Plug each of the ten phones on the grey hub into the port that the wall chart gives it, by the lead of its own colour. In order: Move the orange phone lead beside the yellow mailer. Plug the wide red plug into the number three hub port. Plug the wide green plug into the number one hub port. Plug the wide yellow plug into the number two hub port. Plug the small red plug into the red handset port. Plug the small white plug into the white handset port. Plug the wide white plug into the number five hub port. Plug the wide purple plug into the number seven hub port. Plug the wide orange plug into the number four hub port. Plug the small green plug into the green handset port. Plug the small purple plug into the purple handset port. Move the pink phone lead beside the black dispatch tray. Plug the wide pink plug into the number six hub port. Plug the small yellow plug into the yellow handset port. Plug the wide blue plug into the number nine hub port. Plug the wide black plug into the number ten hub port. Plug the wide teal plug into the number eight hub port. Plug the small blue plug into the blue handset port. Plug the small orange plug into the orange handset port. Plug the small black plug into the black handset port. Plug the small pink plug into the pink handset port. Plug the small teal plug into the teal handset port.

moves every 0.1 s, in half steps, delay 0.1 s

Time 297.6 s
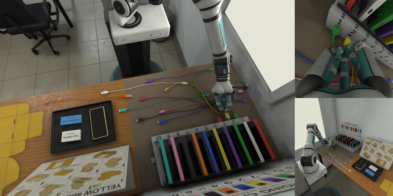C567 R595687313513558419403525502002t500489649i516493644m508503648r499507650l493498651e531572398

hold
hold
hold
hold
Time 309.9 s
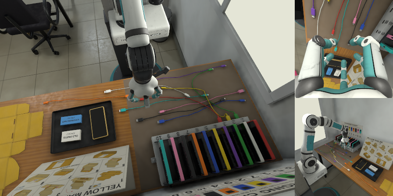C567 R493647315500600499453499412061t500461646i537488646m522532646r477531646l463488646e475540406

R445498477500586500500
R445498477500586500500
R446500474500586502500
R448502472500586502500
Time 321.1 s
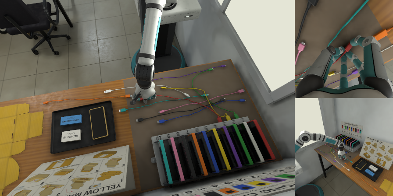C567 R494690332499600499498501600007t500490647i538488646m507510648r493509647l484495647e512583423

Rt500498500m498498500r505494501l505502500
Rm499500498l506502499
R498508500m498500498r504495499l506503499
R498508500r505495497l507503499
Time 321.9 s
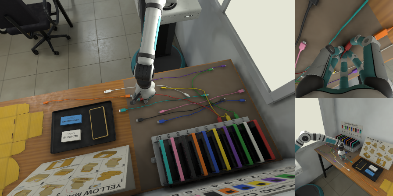C567 R494689332500600499498501600005t500487647i539487647m509508648r498505650l491496651e512583423

R499494504498494507500t500504498i495502499m493495496r503494497l510504494
R501482504493486514500t500508496i490504497m490491493r506489494l515505491
R503472503492484516500t500510495i487505496m488488491r508486491l519507489
R503468503492484516500t500508496i490503497m488490492r506487493l517506491
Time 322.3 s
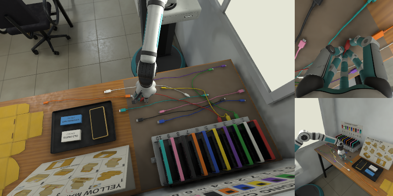C567 R494687332492600495490504599002t500489646i537489646m511506647r500505649l493497651e514579426

R503470503492484518500t500505497i492502497m489493493r505489494l514505492
R501474504494486516500m489493494
R500484502496492509500
Rt500506497
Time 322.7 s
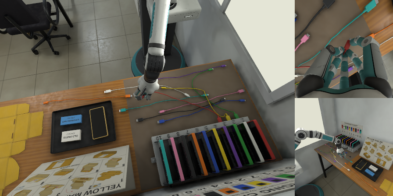C567 R494681332482598489480507598003t500489646i537488646m511506647r500505649l493497651e517574429

hold
R499498502i491503497l515506492
Rm488493493
Rt500507496r506488493
Ri490503497
R499500502l516506491
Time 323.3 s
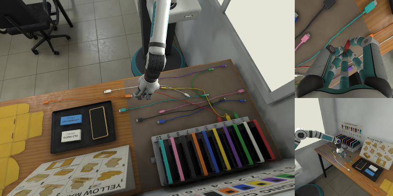C567 R494681332482598490480507598002t500489646i537488646m511505647r500505649l493497651e517574430

Rm488492493r506487493
Rt500507496
Ri489503496m487492492
Rl517506491
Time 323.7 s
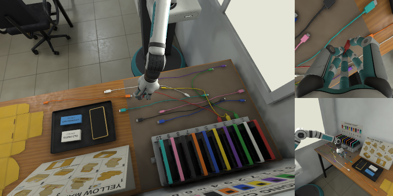C567 R494682333482598490480507598002t500489646i537488647m511505647r500504649l493497651e517574430

R504486501497498497500t500506497i492503497m489495494r504489494l514505493
R514468497492496492500
R527444493486494485500
R537422491482490478500
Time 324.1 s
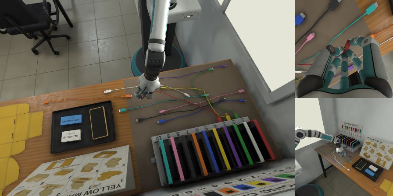C567 R497675331489598484478514597002t500489646i537488646m511505647r500504649l492497651e517571433

R545412489481488472500m489494494r505489494l515505492
R550414488479488472500t500507496i490503497m488493493r506488493l517506491
R558426486479488472500t500508496i489503496m487492492r507486492l518506490
R567440488479488472500i488504496m487491491l519507489
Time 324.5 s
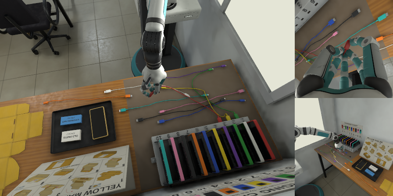C567 R507659328507595470474531592002t500490646i537488646m511505647r500504649l493497651e517565441

R574456490479488472500t500508496
R580470491478488470500
R587482493478488470500m487492492
R593486492478488470500r507485491
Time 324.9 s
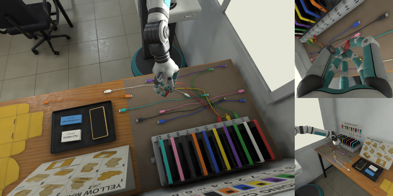C567 R527650325532584456475552582002t500490646i536488646m511504647r500505649l493497651e520561447

R597490491478488470500
R599494492478488470500
R599496492478488470500
R597498491478488470500
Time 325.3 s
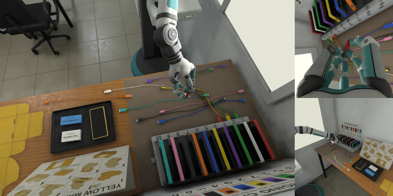C567 R549648322552567448481569570001t500490646i536488646m511504647r500505649l493498650e522561447

R596506489479488472500
R596514489479488474500
R596522487479488474500
R595530485479490474500
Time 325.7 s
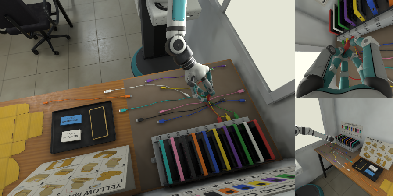C567 R571650319568548444490581557001t500490646i536488646m511504647r500505649l493498650e526565440

R593536485482490476500
R591540484482490476500
R591544484482490476500
R591546484482490478500
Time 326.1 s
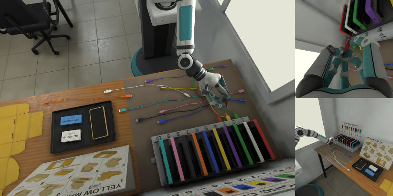C567 R591658315578527444501589545001t500490646i536488646m511504647r500505649l493498650e532576428

R585542485485492479500
R575536488485492479500
R560530491487494482500
R542522494491496488500
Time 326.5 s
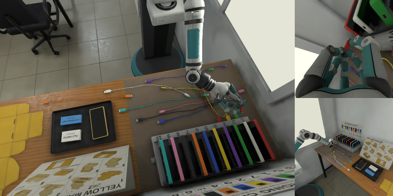C567 R606665312584512447510593537001t500490646i536488646m511504647r500505649l493498651e538586420

R524510496t500506497i490503497m488493494r506487493l517505492
Rt500505497i492503498m489495495r504489494l514505493
R499498502500500498500
Rr505489494l515505492
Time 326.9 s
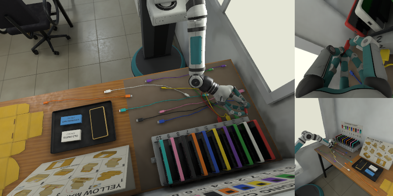C567 R611667311585507448513593534002t500489646i536488647m510504647r500504649l492497651e542592416

Ri492503497
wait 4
R498496500
hold
hold
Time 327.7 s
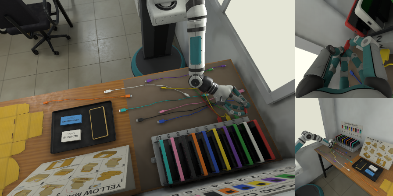C567 R611667311585507448514593534001t500489646i536488647m510504647r499503649l492496651e542593416

hold
hold
hold
hold
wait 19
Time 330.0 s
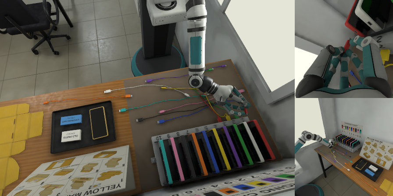C567 R611667311585507448514593534001t500489646i536488647m510504647r499503649l492496651e542593416

hold
hold
hold
hold
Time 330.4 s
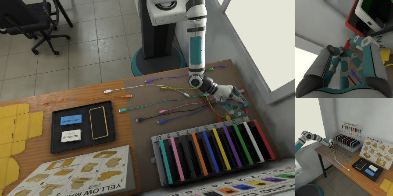C567 R611667311585507448514593534001t500489646i536488647m510504647r499503649l492496651e542593416

hold
hold
hold
hold
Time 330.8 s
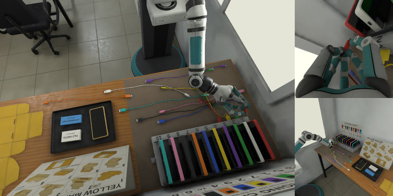C567 R611667311585507448514593534001t500489646i536488647m510504647r499503649l492496651e542593416

hold
hold
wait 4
R498498499500500502500
R501502489499498513500
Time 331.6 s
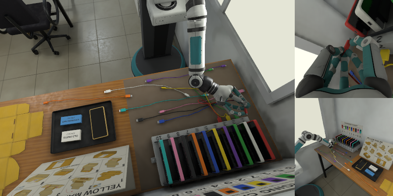C567 R611668311585507448513593534001t500489646i536488647m510504647r499503649l492496651e542593416

R505506480498498523500
R505506478498498525500
R504504483499498521500
R502502491
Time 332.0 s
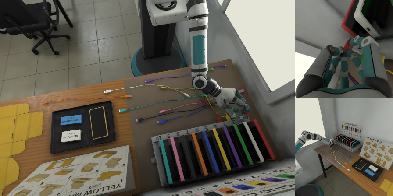C567 R612670306584521449497594533001t500489646i536488647m510504647r499503649l492496651e542593416

R500498498499500504500
hold
hold
hold
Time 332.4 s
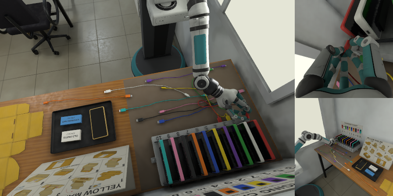C567 R613670306583522449495594533001t500489646i536488647m510504647r499503649l492496651e542593416

R498498500
R500498498502502500500
R501498496
R501498498500502500500
R500498498
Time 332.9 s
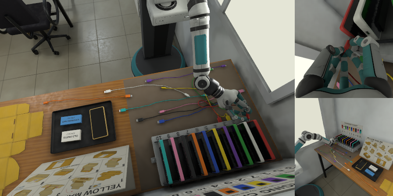C567 R613670305583523448495594534001t500489646i536488647m510504647r499503649l492496651e543593416

R499498496
R499498496
R499498496
R499496496
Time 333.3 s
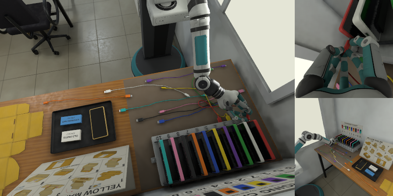C567 R613670304582523448495594533001t500489646i536488647m510504647r499503649l492496651e543594415

R499498496
Rt500507497i492502497m489495494r506489494l516506492
Rt500508496i491503497m488494493r507488493l518507491
Ri489504497m488493493r508487492l519507490
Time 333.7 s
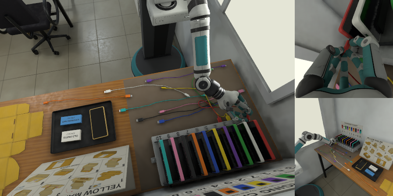C567 R613670303582523448495594533000t500490646i536488646m510504647r499503649l492496651e543594415

Rt500508495i489504496m487492492l520508489
Rr508486491
R496496501500506500500
R496496501500514500500
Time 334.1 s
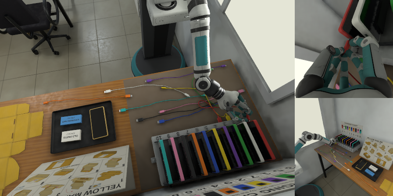C567 R613670303582523447496594534000t500491646i535488646m510504647r500504649l492497651e543594416

R496496501500518500500
R492496502500518500500t500506497i491503497m488494494r507488493l518506491
R492494500500516500500t500507496i491503497m488493492r507487492l519507489
R496496499500516500500m487492492r508486491l520507489
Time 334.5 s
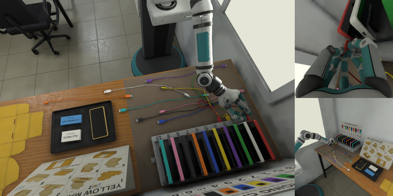C567 R613670303574523437500594534000t500491646i527491643m510504647r500504649l492497651e545590418

R496496499498518499500t500507496
R494496499498518499500t500498501i506498503m495503500r499498499l505502498
R494498499500518500500i503499504r500496498
R496496499500516500500i502499503
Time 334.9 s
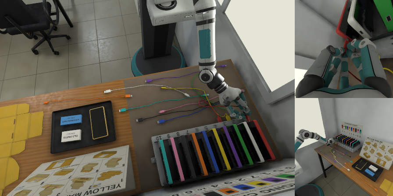C567 R612670303567522429504594533001t500491645i528491644m511505647r500505649l492498651e547588420

R496498499500510500500t500498501i498501501
Ri496501500
R496498499500502500500i496501500
R496496499i496501500r499498500
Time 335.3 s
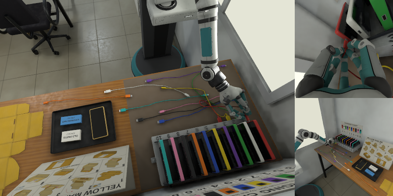C567 R612670303563523426505594533002t500491646i526491646m511506648r499505649l491498651e548587421

Ri496502500
Ri496502500
Ri496502500
Ri495501500
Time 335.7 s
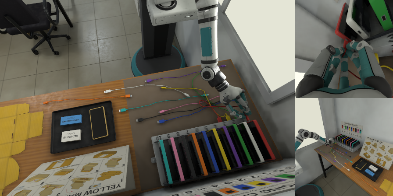C567 R612670303563523425505594533003t500491646i522493647m511507648r499506650l491498651e548587422

Rt500499500i498500499m493498497r501494497l509502496
Rt500504498i492502496m489493494r505488494l515504493
hold
hold
hold
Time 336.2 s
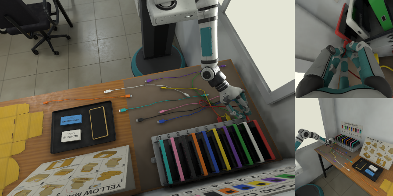C567 R612670303563523425505594533000t500491645i521494646m510505647r499505649l492497651e548587422

R498498499
hold
hold
R493492498
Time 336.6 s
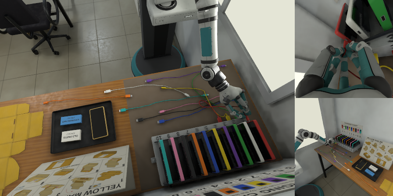C567 R612670303563523425505594533000t500491645i521494646m510505647r499505649l492497651e548587422

R489486497
R490488494
R496494493
R500496490
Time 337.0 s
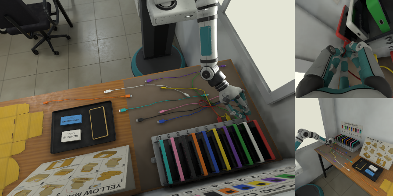C567 R610669303563523425505594533000t500492645i520494646m510505647r499504649l492497651e547586422

R499496488
Ri493501497m490494494r505489494l516505492
Rt500504498i492502496m489493493r506488493l518505491
Ri491502495m488492492r507487492l519506490
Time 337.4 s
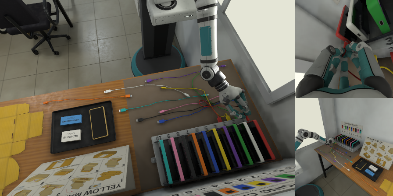C567 R611669302563523425505594533000t500492645i520495646m510505647r499504649l491498651e547587422

Rt500505497i490502495m487491491r508486491l520506489
Rt500506496i489503494m486490490r508485490l522506488
R500496490t500507496i488503494m486489490r509484490l523507487
Ri487503493m485488489r510483489l524507486
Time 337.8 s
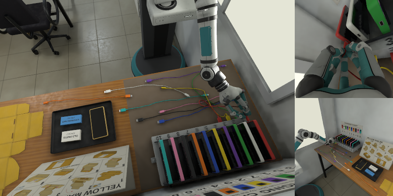C567 R611669302563523425505594533000t500493644i519495645m510505647r500504649l492498651e547587422

R499496488t500508495i486504492m484487488r511482487l526507485
Rt500509495i485504492m484486487r511480486l527508484
Rt500510494i484504491m483486486r512480485l528508483
Ri483505490m482485485r512479485l529509482
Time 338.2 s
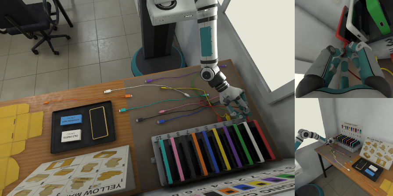C567 R611669302563523425505594533000t500494644i519495645m510505647r501504649l492498651e547587421

Rt500510494i482505490m481484485r513478484l530509481
Rt500511493i481506489m481483484r514477483l531509480
Rt500512492i480506488m480482482r515476481l533509478
R500494492t500513492i479506487m480481481r515475480l534510477
R500492490t500513491i478507486m479481480r516474479l535510476
Rt500514490i477507485m478480479r516473478l536510475
R499492488t500515490i476507485m478479478r517472477l537510474
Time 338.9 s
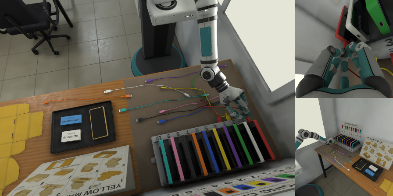C567 R611669302562523425505594533000t500494644i518495645m510504647r501504649l492499651e547587421

R501492487t500515489i475507483m477478476r518471475l538511472
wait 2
R502494485
R502494483
Rt500514491i477507485m478480479r516473477l536510474
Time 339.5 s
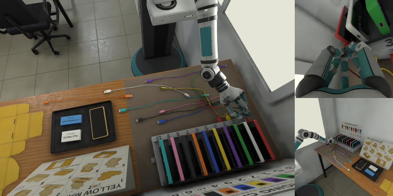C567 R611669301562523425505594534000t500494643i518495645m510504646r501503648l493499651e548587421

R502490483t500510493i482505489m481484484r513477483l531508480
Rt500506496i487503493m484489489r509483488l524506486
Rt500504498i490502495m486491491r507485491l521505489
Rt500505498i489503495m485490491r508484490l522505488
